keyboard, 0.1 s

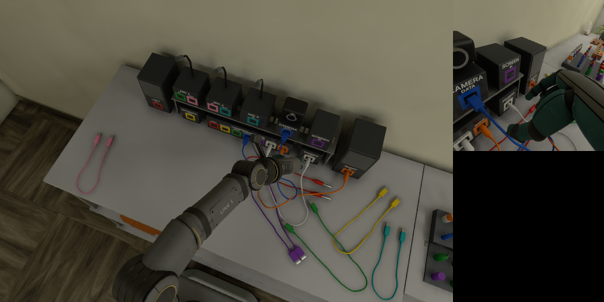R 159 830 365, 6 82 57, 99 0 -11, 29, tips 13 10 104, 13 68 105, 6 37 62. Base. Camera 1000, -1 91 42, 100 1 0

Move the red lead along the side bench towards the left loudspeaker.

> d8 f1 s3 k4 q6 l1 x8 thumb 0 9 -1 index 0 -10 -1 middle 0 0 -1
